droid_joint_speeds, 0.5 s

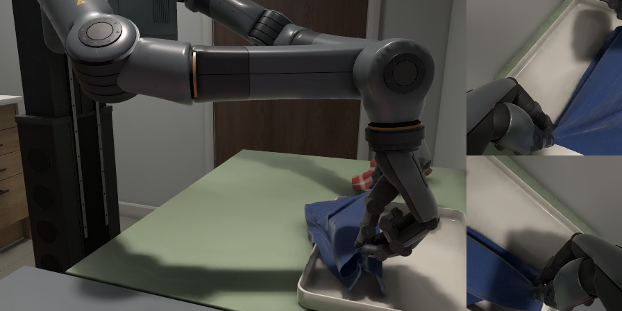R joints 40 35 -32 68 46 -85 21, 623 -284 74, -51 -1 -86, 86 1 -51, 0, tips 17 39 124, 24 52 125, 6 48 124, -14 43 56. L joints 60 10 -55 53 58 -73 30, 619 -43 74, -50 0 -87, -82 34 47, 0, tips 14 -39 124, 24 -50 125, 6 -49 124, -14 -43 56. Torso joints 726. Base. Camera 651 -835 333, -36 90 -26, 93 37 0

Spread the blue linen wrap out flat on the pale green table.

[-0.63, 0.14, 0.07, 0.67, -0.47, 0.60, 0.26, 1.00, 0.000, 0.000, 0.000, 0.000, 0.000, 0.000, 0.000, 0.000, 0.000, 0.000, 0.000, 0.000, -0.44, 0.31, -0.28, 0.78, -0.82, 0.37, 0.56, 1.00, 0.000, 0.000, 0.000, 0.000, 0.000, 0.000, 0.000, 0.000, 0.000, 0.000, 0.000, 0.000, 0.001, 0.000, 0.000, 0.000]
